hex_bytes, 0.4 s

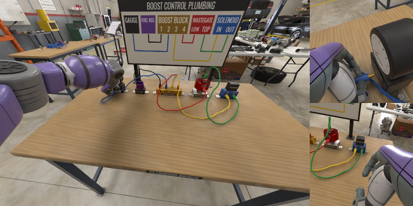R 433 187 185, -39 91 12, 28 0 96, 14, tips 17 27 106, 17 68 108, 6 44 74, -10 40 66. L -246 365 542, 19 92 34, 98 -17 -10, 2, tips 18 -34 106, 18 -57 108, 7 -46 61, -10 -44 55. Base. Camera 1228, 0 63 78, 100 0 0

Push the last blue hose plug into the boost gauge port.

800800800800800800DB480080080080080080080080080080080080084580E81A8017F17FDFFF800800800800800800800800800800800800800800800
